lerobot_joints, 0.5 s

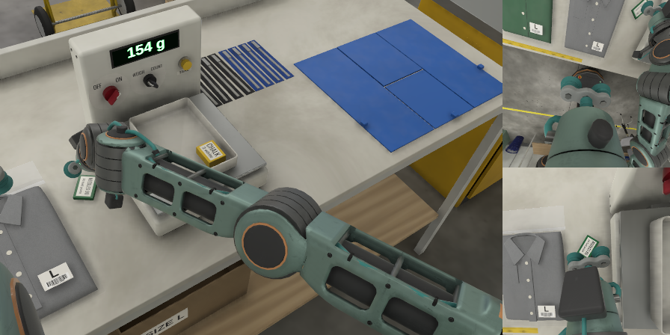R joints 94 -20 27 19 33 -28 -26, 820 6 92, 61 7 -79, 17 -98 4, 40. L joints 146 -3 7 72 5 -74 3, 622 182 337, 1 0 -100, 0 -100 0, 40. Torso joints 670. Camera 156 165 842, 50 -43 -75, -57 -82 9
{"right_j1.pos": 94.1, "right_j2.pos": -20.1, "right_j3.pos": 27.0, "right_j4.pos": 18.7, "right_j5.pos": 33.4, "right_j6.pos": -28.2, "right_j7.pos": -26.4, "right_grip.pos": 100, "left_j1.pos": 146.3, "left_j2.pos": -3.2, "left_j3.pos": 7.4, "left_j4.pos": 72.1, "left_j5.pos": 4.9, "left_j6.pos": -73.5, "left_j7.pos": 3.3, "left_grip.pos": 100, "t1.pos": 670.0}

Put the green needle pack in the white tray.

{"right_j1.pos": 88.4, "right_j2.pos": -18.9, "right_j3.pos": 28.8, "right_j4.pos": 18.8, "right_j5.pos": 28.7, "right_j6.pos": -14.6, "right_j7.pos": -26.3, "right_grip.pos": 100, "left_j1.pos": 146.3, "left_j2.pos": -3.2, "left_j3.pos": 7.5, "left_j4.pos": 72.1, "left_j5.pos": 4.9, "left_j6.pos": -73.5, "left_j7.pos": 3.3, "left_grip.pos": 100, "t1.pos": 670.1}
